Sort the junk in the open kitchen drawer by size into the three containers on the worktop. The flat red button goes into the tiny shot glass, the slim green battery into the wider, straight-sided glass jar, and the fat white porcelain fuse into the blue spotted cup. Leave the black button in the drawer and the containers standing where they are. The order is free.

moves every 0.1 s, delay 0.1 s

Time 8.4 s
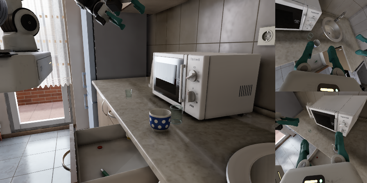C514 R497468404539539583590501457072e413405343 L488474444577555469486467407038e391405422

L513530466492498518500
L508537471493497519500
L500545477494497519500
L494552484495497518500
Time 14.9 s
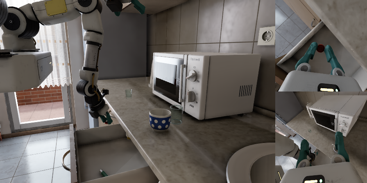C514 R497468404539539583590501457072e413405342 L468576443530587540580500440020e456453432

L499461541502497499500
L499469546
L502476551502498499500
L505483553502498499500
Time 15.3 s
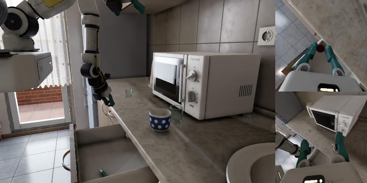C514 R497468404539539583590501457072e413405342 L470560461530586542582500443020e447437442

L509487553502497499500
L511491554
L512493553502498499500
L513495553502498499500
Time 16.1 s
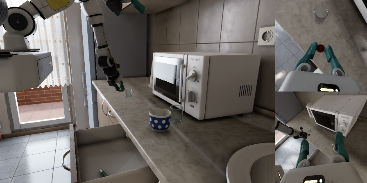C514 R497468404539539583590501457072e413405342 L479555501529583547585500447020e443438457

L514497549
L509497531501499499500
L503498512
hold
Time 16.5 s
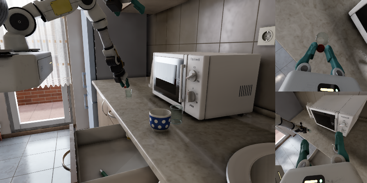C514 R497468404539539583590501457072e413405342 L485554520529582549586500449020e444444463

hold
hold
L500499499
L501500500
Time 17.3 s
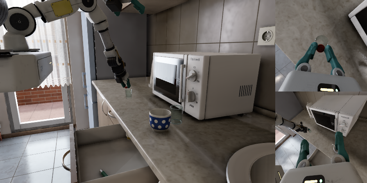C514 R497468404539539583590501457072e413405342 L487556522529582549586500449020e445448463

L506505507
hold
hold
hold
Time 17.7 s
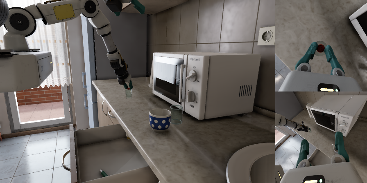C514 R497468404539539583590501457072e413405342 L489558525529582549586500449020e446451463

hold
L500499499500500500510
hold
L499499499
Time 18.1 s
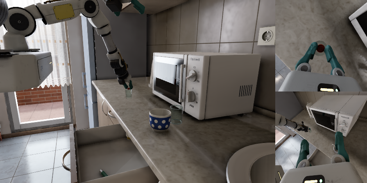C514 R497468404539539583590501457072e413405342 L489558525529582549586500449020e446451463

hold
hold
hold
hold
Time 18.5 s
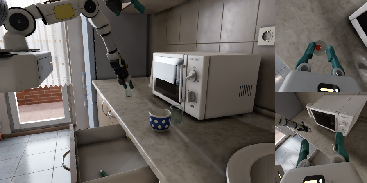C514 R497468404539539583590501457072e413405342 L489558525529582549586500449030e446451463

hold
hold
R494521504497497500460 L496481497500500499540
R490543509494494500460 L491463492499501498540
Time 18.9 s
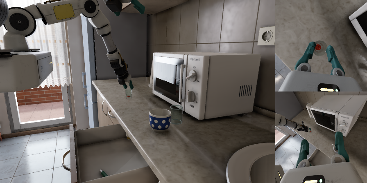C514 R497469404539539583590501457072e413405342 L489558525529582549586500449030e446451463

R487555512493492501460 L482459484496503497540
R487555512492492501500 L474467476494505496540e451456522
R486555512492493501460 L470471471493506495533e440461528
R486556512492493500460 L468471470493506494500e435467525
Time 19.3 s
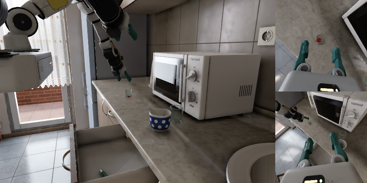C514 R492494410528549582595498468032e431406351 L480542516536583542583492445070e428431470

R486555511492492500468 L468472470492507494500e436473517
R487556511492492500500 L468472469492507494500e436478510
R487555511492492501500 L469472469492507494500e437481503
R488555511492493501500 L468472469492506494500e438484497
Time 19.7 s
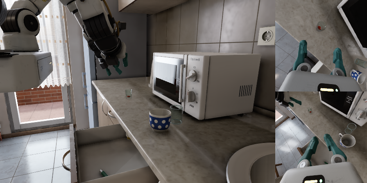C514 R487513415521557580597495478003e444411360 L469532506545584532578481440072e409423474

R487555511492493501500 L468472469492506494500e438487491
R487555511492493500500e521536545 L469474470493506494500
R488554510492492500500e508540554 L480484480496505496500
R489555510491492500500e501543554 L491493491498503498500
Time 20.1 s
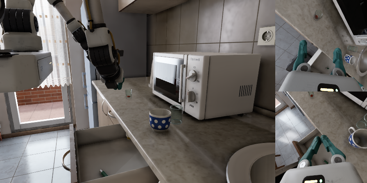C514 R482539420510567574599495491000e458428380 L456521494554582520571470436072e383417469

R489555511492493500500e500545545
R490556511492493500500e496547541
R490556510492493500500e488551541
R489555510492492501500e479553540 L499499498
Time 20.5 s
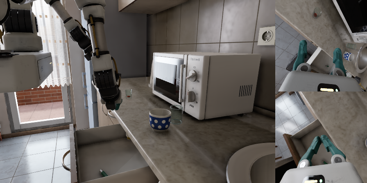C514 R478559424503574568600495501000e458442393 L456521494554582519570469436072e382417469

R489555509492493501500e473556536
R489554509492493500500e470558529
R490555509492493500500e474556520
R491555509492492500500e483551509
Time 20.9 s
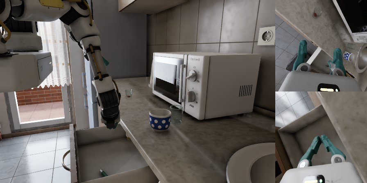C514 R474582428495581559599497512000e449464407 L456521494554582519570468436072e382417469

R491556509492492500500e494550500
R492552508493493500500
R495538505
R498521502498499499500
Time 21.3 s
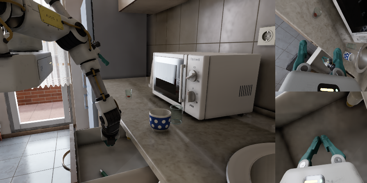C514 R470604431488586549597500523000e446485408 L456521493554582519570468436072e382417469

R500511501
R500509500
R500506499
hold
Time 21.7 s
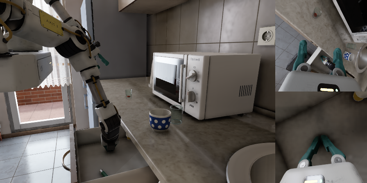C514 R470608432489587549597500523000e446491406 L456521493554582519570468436072e382417469

hold
hold
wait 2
L501498499
hold
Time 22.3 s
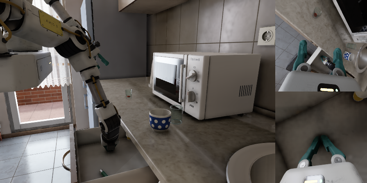C514 R470608432489587549597500523000e446491407 L456521493554582519570468436072e382417469

hold
hold
R496503498
R490504496
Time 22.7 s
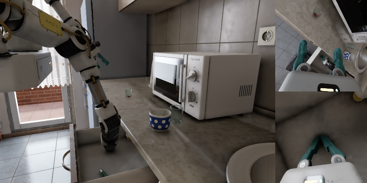C514 R470608432489587549597499523000e445491407 L456521493554582519570468436072e382417469

R482504492
R476504490e486502505
R473504489e484502505
R472504489
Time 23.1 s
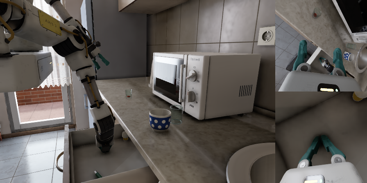C514 R463608429490587549598499522000e441490409 L457521494554582519570468436072e382417469

R472504489e491499503
R473504489e495499502
R476504490e499499501
R479504491e499501500
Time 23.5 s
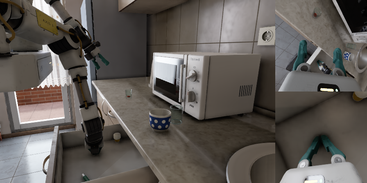C514 R454608426490587549597499522000e438489410 L456521494554582519570468436072e382417469

R483504493e498503500
R488504495e497503500
R493504497e497504500
Re497503500
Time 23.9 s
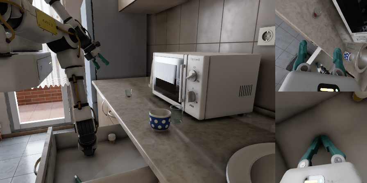C514 R449608424490587549597499522000e437488410 L456521493554582519570468436072e382417469

hold
hold
R503489504500499500540e490494504
R509475510501499498540e479484508
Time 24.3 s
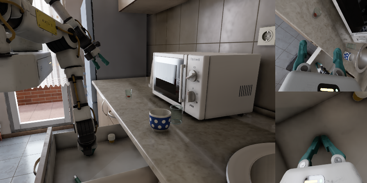C514 R449608424489587548597499523000e436487411 L457521494554582519570468436072e382417469

R519470522503500496540e476482508
R525477528503500494540e480489505
R530482533503500493535e489497502
R531483534504500493500e492498501
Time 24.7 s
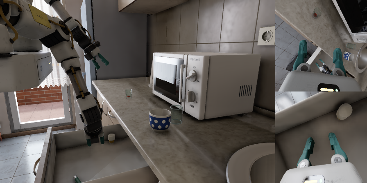C514 R458598434495586551597492523040e428483413 L456521494554582519570468436072e382417469

R531484533504500493500e497499501
R529485530503500493500e498502501
R519489520e499500500
R507494508501500498500e497501500
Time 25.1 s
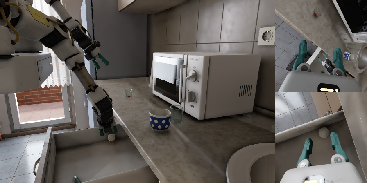C514 R469593445501584554596484523049e427483414 L457521494554582519570468436072e382417468

Re499503500
hold
hold
hold
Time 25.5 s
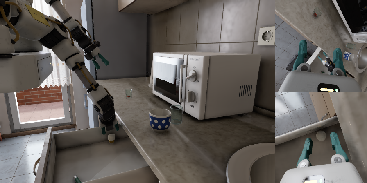C514 R470592446502584555596483523049e427483414 L456521494554582519570468436072e382417468

hold
hold
hold
R499499498
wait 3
Re504499500
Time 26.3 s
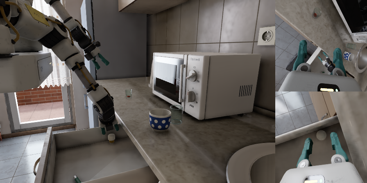C514 R470592446502584555596483523049e427483414 L456521494554582519570468436072e382417468

Re512493499
Re516492499
R500508502
R500520505
